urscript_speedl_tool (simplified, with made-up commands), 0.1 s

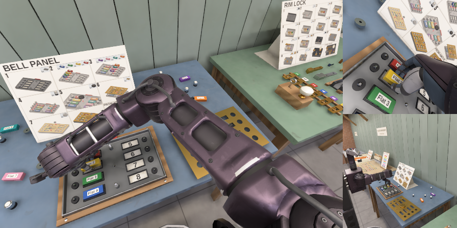R -278 525 232, 9 99 -7, -35 10 93, 19, tips 13 22 104, 20 54 105, 5 54 105, -8 36 47, -18 35 43. Base. Camera 562, 0 76 65, 100 0 0

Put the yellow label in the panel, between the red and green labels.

speedl(in_tool([0.010, 0.006, 0.019, 0.00, 0.00, 0.00]), a=5)
rq_move(241)
set_thumb([0.000, 0.000, 0.000])
set_index([0.000, 0.000, 0.000])
set_middle([0.000, 0.000, 0.000])
set_ring([0.000, 0.000, 0.000])
set_little([0.000, 0.000, 0.000])
set_base([0.000, 0.000, 0.00])
